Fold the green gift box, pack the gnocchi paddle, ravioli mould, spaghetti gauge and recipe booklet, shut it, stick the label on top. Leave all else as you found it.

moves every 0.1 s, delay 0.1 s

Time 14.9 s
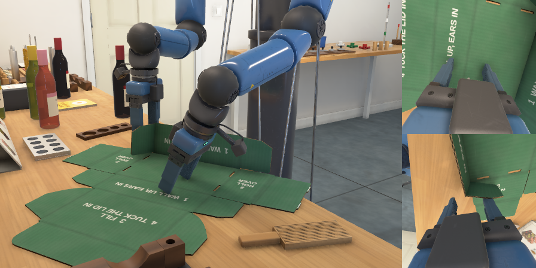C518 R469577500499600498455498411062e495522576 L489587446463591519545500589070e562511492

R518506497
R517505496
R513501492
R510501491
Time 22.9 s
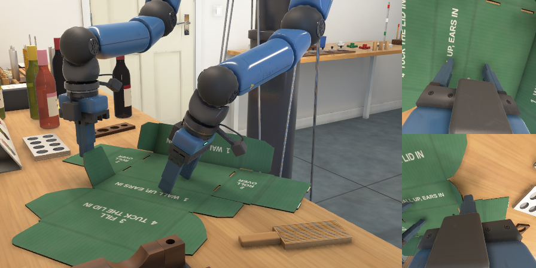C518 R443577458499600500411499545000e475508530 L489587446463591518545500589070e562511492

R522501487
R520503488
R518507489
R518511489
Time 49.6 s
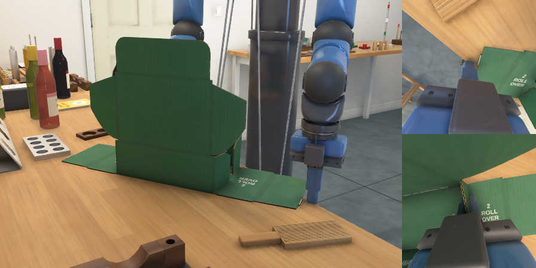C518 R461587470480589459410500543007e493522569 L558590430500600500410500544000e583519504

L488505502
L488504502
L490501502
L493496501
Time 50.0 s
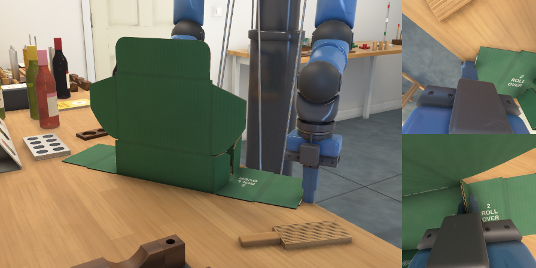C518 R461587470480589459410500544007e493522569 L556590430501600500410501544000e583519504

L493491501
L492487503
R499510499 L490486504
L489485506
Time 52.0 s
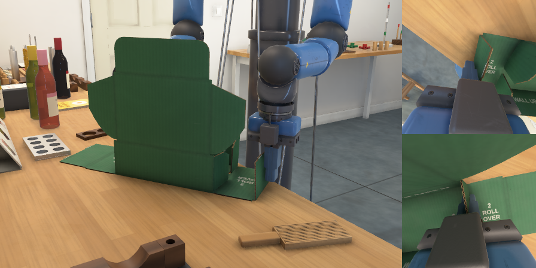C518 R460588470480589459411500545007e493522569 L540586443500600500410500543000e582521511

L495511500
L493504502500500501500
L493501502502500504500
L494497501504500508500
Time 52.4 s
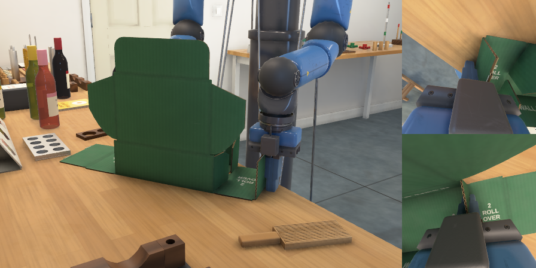C518 R460588470480589459411500545007e493522569 L540590443500600499410500543000e582520510

L495493500506500512500
L495490500507500515500
L493488501508500516500
L491486502508500516520
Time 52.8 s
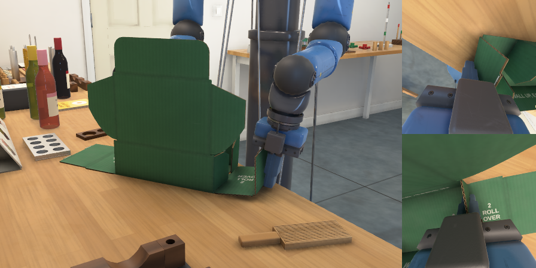C518 R460587470480589459411500545007e493522569 L539587444483598508411481543000e583521510

L490486503507501516500
L490487502507501515540
L491489502506500511540
L491491502504500507540
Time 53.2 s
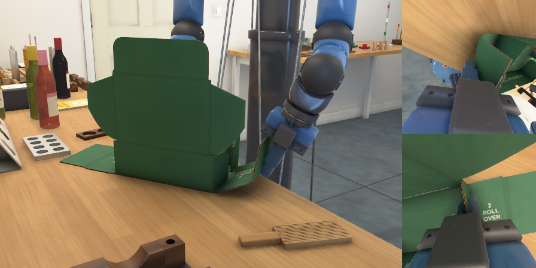C518 R460587470480589460411500545007e493522569 L536581445461590519419457539000e585520509

L490493503502501504540
L490493503501501502540
L492489503500500500534
L494484502
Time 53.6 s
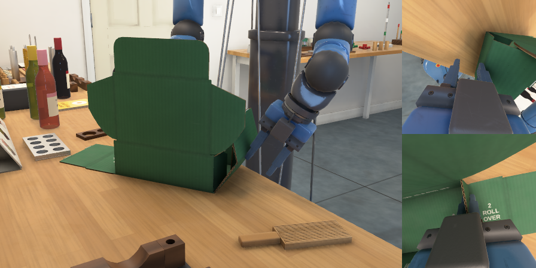C518 R460587470479589459411500545007e493522569 L533577446455586522422450538050e585520509

L491484503
L485489505
L480495508
L477498509
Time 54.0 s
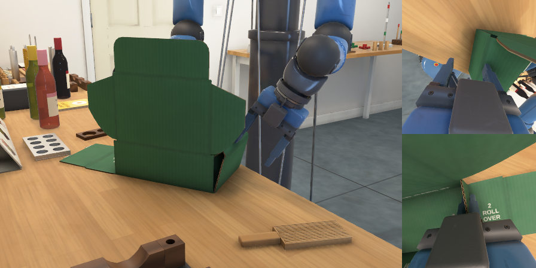C518 R460587470479589459411500545007e493522569 L529571448455587521422450538070e585521510

L474500511
L471501512
L473502511
L478503509500500499496
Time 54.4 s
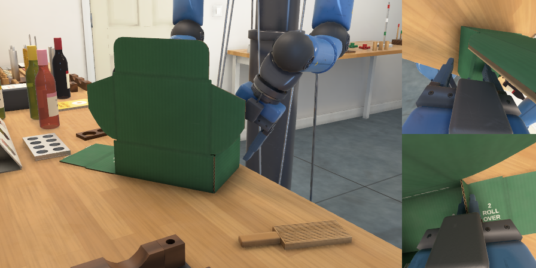C518 R460587470479589459411500545007e493522569 L518570454455587521422450538070e583521511

L486506504496499494500
L494509498491499489491
L498510496489498487500
L500510496488498487485
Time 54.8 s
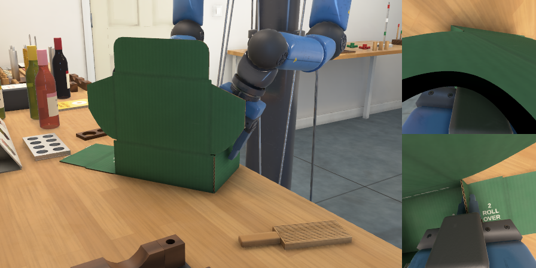C518 R460587470479589459411500545007e493522569 L512572456463592515418460540068e581521511

L501510495486498489500
L501511495485498491490
L502512494485498492500
L502513493484499493490
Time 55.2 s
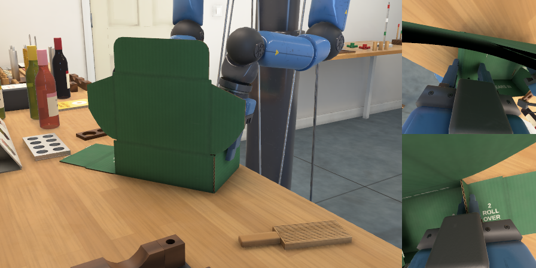C518 R460587470479589459411500545007e493522569 L512576455479598493411484543044e581521515

L504513492483499495485
L505514492483500498490
L508518491483501498490
L510520491484501496490
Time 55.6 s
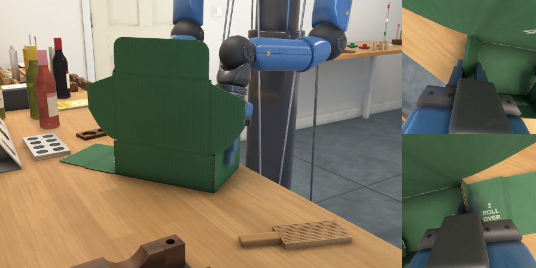C518 R460587470479589459411500545007e493522569 L514579452485593467410500543029e585522520

L510518492490501495483
hold
hold
hold
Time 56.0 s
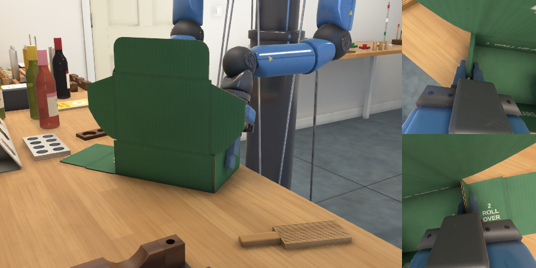C518 R460587470480589459410500544007e493522569 L515581451484587454410506544017e589522523

hold
L504512496500499496494
hold
L504512497500500496500
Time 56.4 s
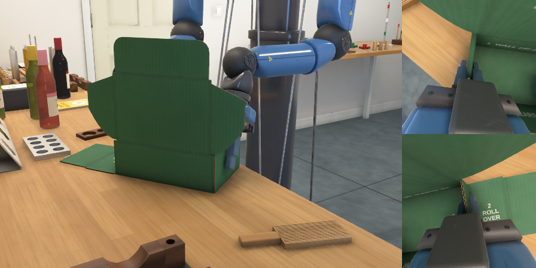C518 R460587470480589459410500544007e493522569 L516581451484587454410507543015e589522523

hold
hold
hold
hold
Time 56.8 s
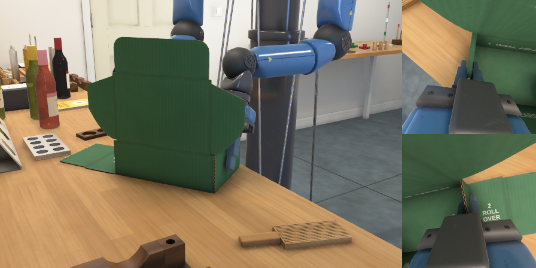C518 R460587470480589459410500545007e493522569 L516581451485587453410507543015e589522523

hold
hold
L502514498501500496507
L501517498
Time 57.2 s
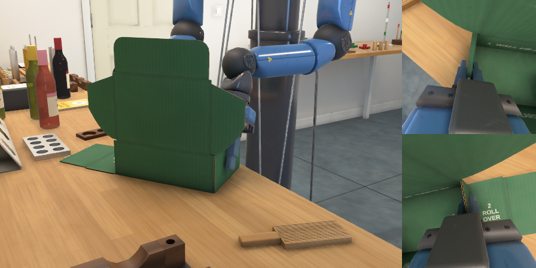C518 R460587470480589459410500545007e493522569 L516581451485587453410508543015e589522523

L501518498500501497507
L501518499
L501516499500500497507
L501517499
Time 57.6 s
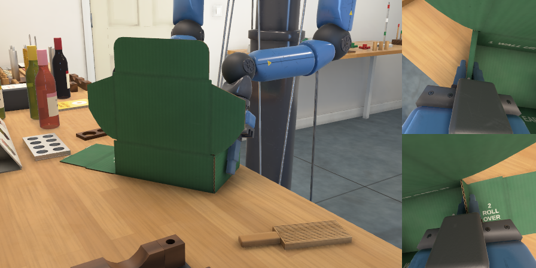C518 R460587470479589459411500545007e493522569 L516584450485587453410508544017e588522523

L501518498
L500519498
L500520498
L500521497
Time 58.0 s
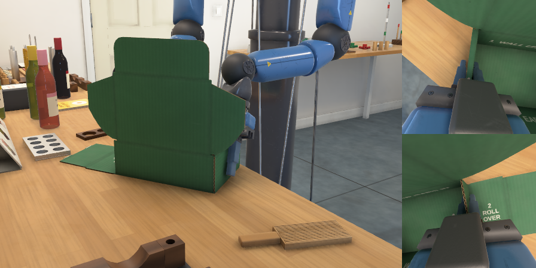C518 R460587470479589459411500545007e493522569 L516585451486588455410508544017e588522522

L500521497
L500521497497500498510
L500521497497500498503
hold
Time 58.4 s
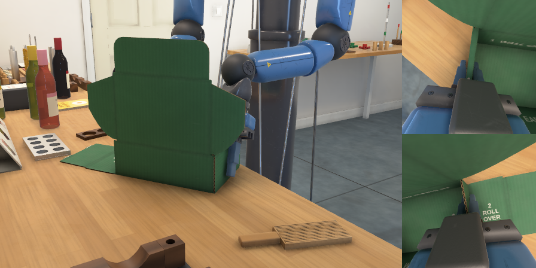C518 R460587470479589459411500545007e493522569 L516586451486589456410508544017e587522522

hold
hold
hold
L500520496
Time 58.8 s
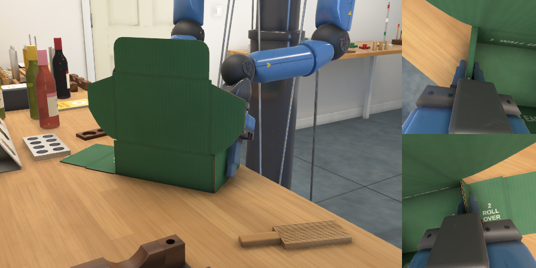C518 R460587470479589459411500545007e493522569 L516586451486589457411508545020e587522522

hold
hold
hold
hold
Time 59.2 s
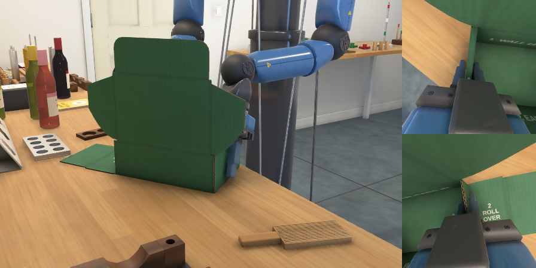C518 R460587470479589459411500545007e493522569 L516586451486589457411508545020e587522522

L500508496
L499497496496498499490
L498496496
hold
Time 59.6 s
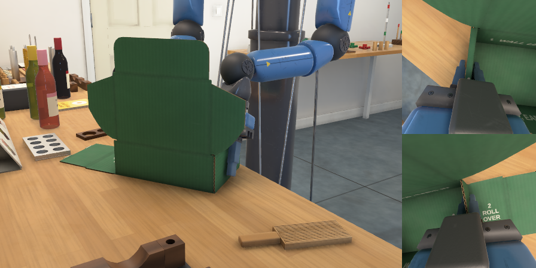C518 R460587470480589459411500545007e493522569 L516585451488590457411509545020e587522522

L498500498497499501500
hold
hold
hold
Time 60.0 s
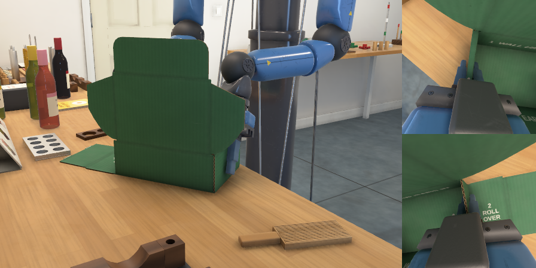C518 R460587470480589459411500545007e493522569 L516584451486588455410508543016e588522523

L499502499498500498494
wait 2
L500504499498500498507
L501506498
L501508498
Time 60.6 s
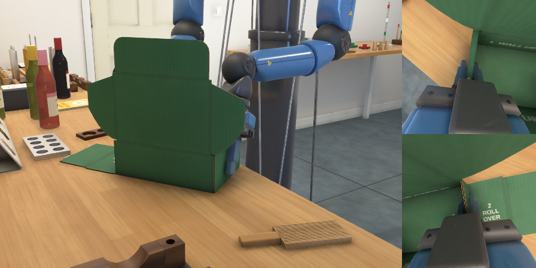C518 R460587470479589459411500545007e493522569 L516584451486588455410507543015e588522523

L501511498
L501514498
L501516498
L501518498499500497507
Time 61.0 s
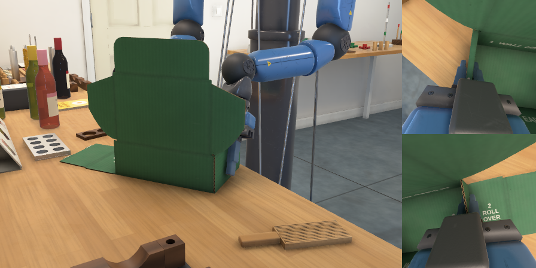C518 R460587470479589459411500545007e493522569 L516585450486588454410508543016e588522523

L501519498
L501520498
L501521498
L501521497
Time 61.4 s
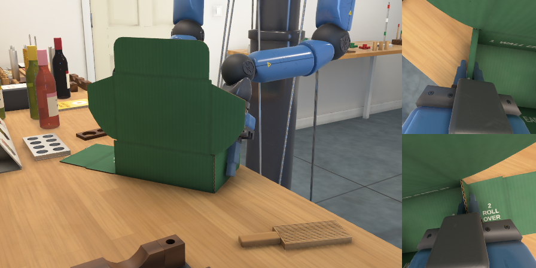C518 R460587470479589459411500545007e493522569 L516585451486589456410508544016e587522522

L501521497497500498510
L501521497497500498503
L501521497497499499497
L501520496
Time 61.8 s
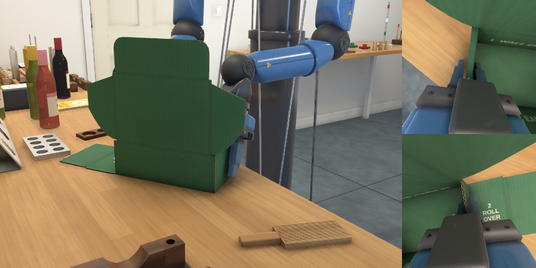C518 R460587470479589459411500545007e493522569 L516586451486589457411508545027e587522522

hold
hold
L501520496495498499497
hold
hold
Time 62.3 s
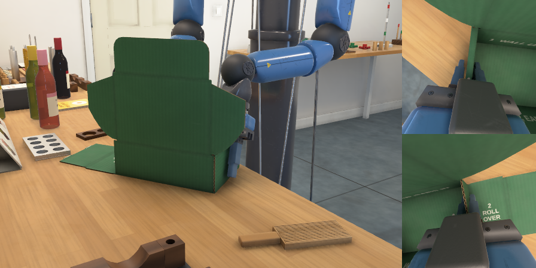C518 R460587470479589459411500545007e493522569 L516586451486589457411508545024e587522522

hold
hold
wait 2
L500507496
L499496495496497499500
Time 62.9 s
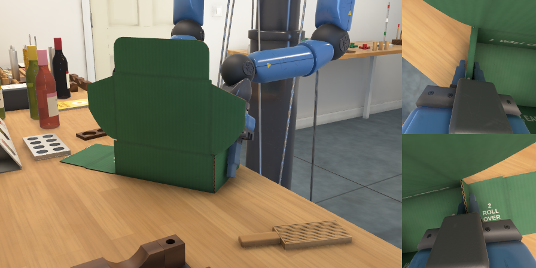C518 R460587470479589459411500545007e493522569 L516586451486589457411508545021e587522522

L498495495
L498498496
hold
R500510500501500500524 L500500499
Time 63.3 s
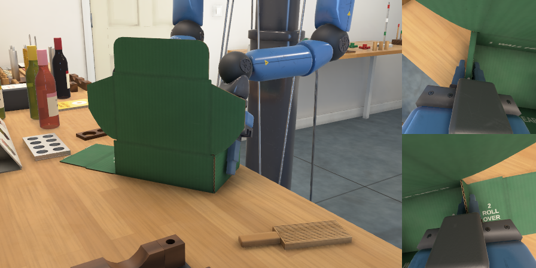C518 R460587470480589459410500545007e493522569 L515584450488588455410510543021e587522522

hold
hold
hold
R501510500
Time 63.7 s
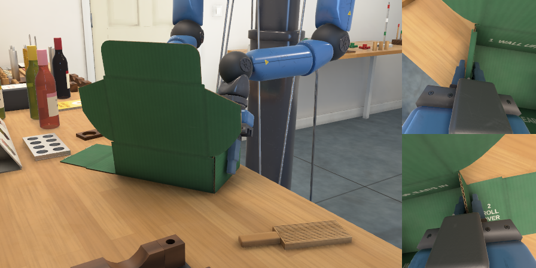C518 R460587470479589459411500545025e493522569 L516584450488588454410510543021e588522522

hold
R502507500
R502490500
R502470500
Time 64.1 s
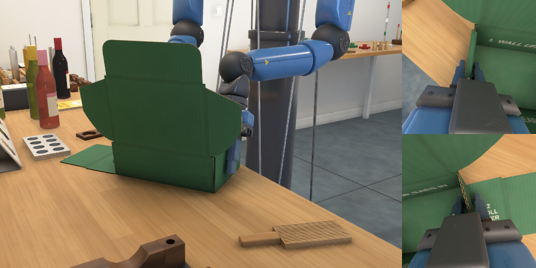C518 R460588470479589459411500545030e493522569 L516584450488588454410510543021e588522522

R500453499
R501451501500499500503
R501463502502493501500
R501478502505486501507
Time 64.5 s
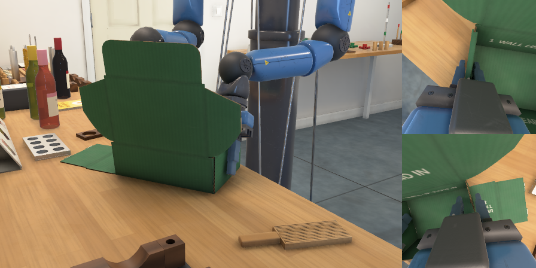C518 R460570470480589459410500544031e494522571 L516584450488588454410510543021e588522522

R501491502506483501500
R501498502506483502511
R501501503506483502500
R501501504505483502504
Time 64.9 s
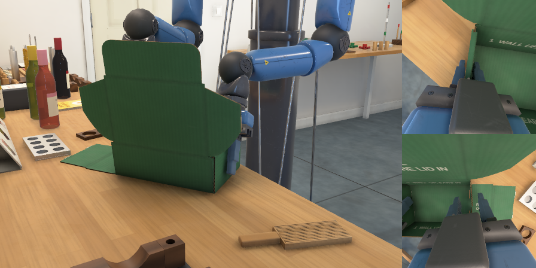C518 R461564471487592463402495521042e493522568 L515584450488588454410510543021e588522522

R502500504505482502500
R502500504506482502504
R501500504506483501500
R501500503506483501504
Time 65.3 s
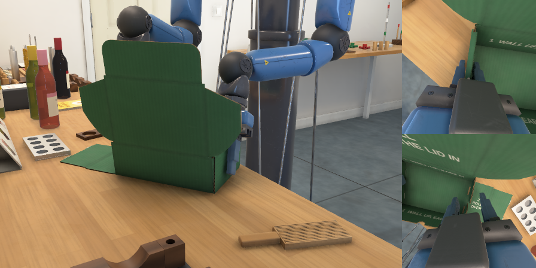C518 R462564473494595468401491493050e492522566 L516584450488588454410510543021e588522522

R501500503506483502500
R501500504506482502503
R501500504505482502500
R501500504505483502504
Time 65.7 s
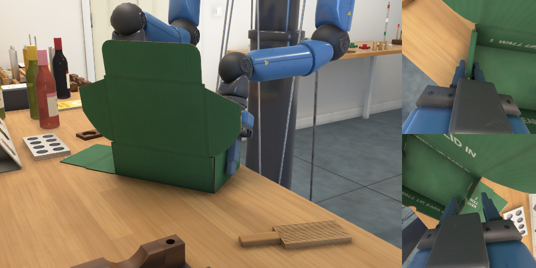C518 R462564474500597476407491466057e490521562 L515584450488588454410510543021e588522522

R501500504506483502500
R501500504506483502504
R500500504506483502500
R500499504506483502504
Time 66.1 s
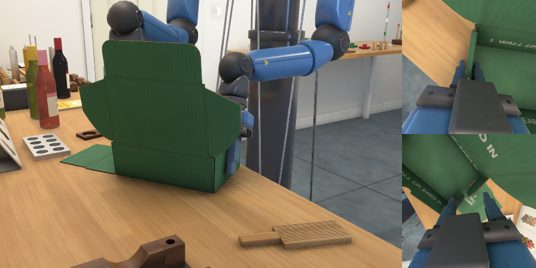C518 R462564476502599485419493441065e489521559 L516584450488588454410510543021e588522522

R501499504506482501500
R501500504506482501504
R500500504505483502500
R500501504505484502500
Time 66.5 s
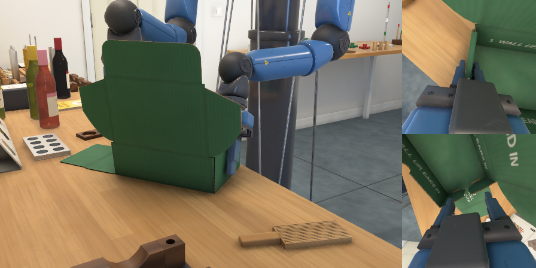C518 R463564478503600494439497421073e488520555 L516584450488588454410510543021e588522522

R500509504505487501500
R500517502503491501500
R500517501501495501500
R500513500
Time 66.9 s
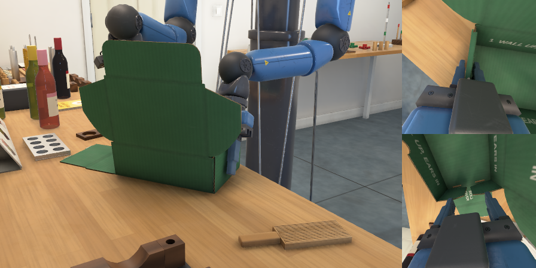C518 R463568479501600501456502410073e488519553 L516584450488588454410510543021e588522522

R500509500
R500510501501500500493
R500511501
R500512501501500499484
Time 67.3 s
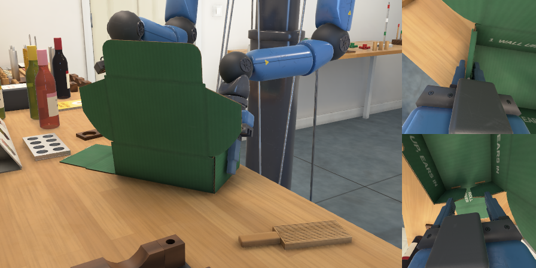C518 R462570479500600501458501409072e488519553 L516584450488588454410510543021e587522522

R500512501
R500509500
R500509500
L499501499500500500490
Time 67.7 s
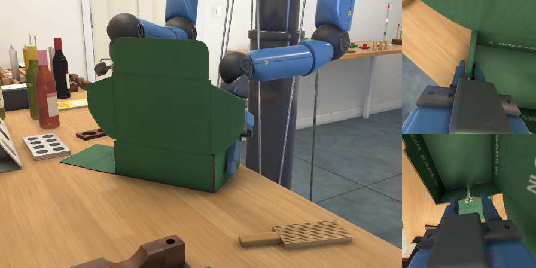C518 R462571479500600500458500409054e488520554 L516584450488588454410510543021e588522522

L499502498500500500489
hold
hold
hold
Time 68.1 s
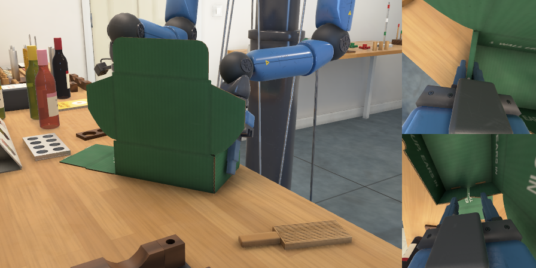C518 R462571479500600500458500409054e488519554 L516584450487588454410508542016e588522522

L499502498
L499502498499500497494
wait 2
L500504498499500497507
L501506498
L501509497
L501512497
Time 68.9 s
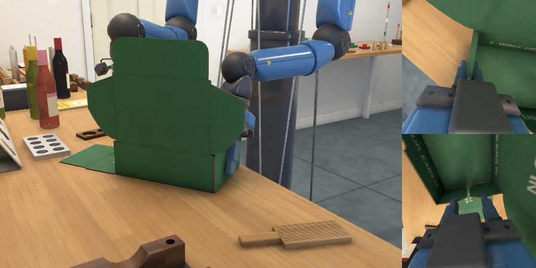C518 R462571479500600500458500409054e488519554 L516584450486588455410507542015e588522522

L501514498
L501516498499500498507
L501517498
L501518497
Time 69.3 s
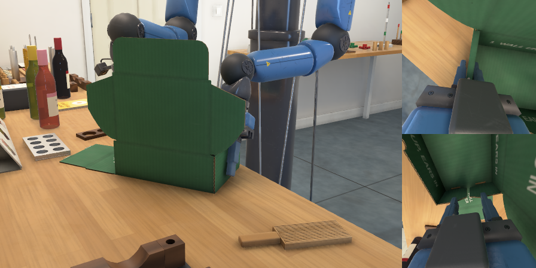C518 R462571479500600500458500409054e488519553 L516585450487588455409508542017e587522522

L501518497
L501519497
L501520497
L501520497497501498510
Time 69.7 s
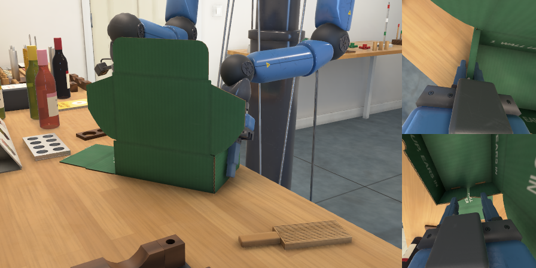C518 R462571479500600500458500409054e488519553 L516586450487589456409508542017e587522522

L501520497497501498503
hold
hold
hold
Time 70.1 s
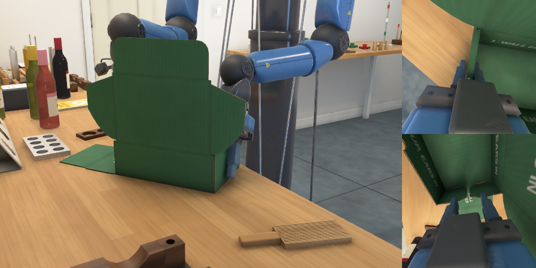C518 R462571479500600500458500409054e488519553 L516586451488589457410508542026e587522521

hold
hold
hold
hold
R500509500502501499468 L498513496498499505490
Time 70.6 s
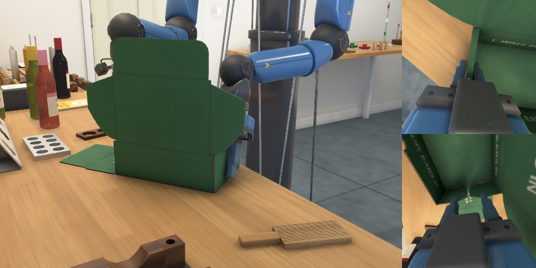C518 R462571479500600500458500409054e488519553 L516586451488590457410508543020e586522521

R500506500 L495508498500499510500
R499490501502502499500 L496506497498499507500
R498474502501504499466
R495477503500510500500 L500508497
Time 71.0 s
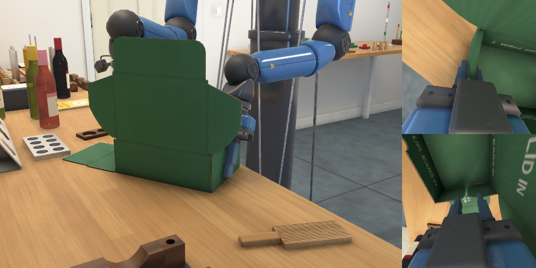C518 R462568480501600501456502410031e488520553 L514586451481589460410500543014e588522523

R492491506500516500494
R490499507500518500500 L500508497497500501496
R489502506501518500483 L500508497498500501505
R489503506501519500500
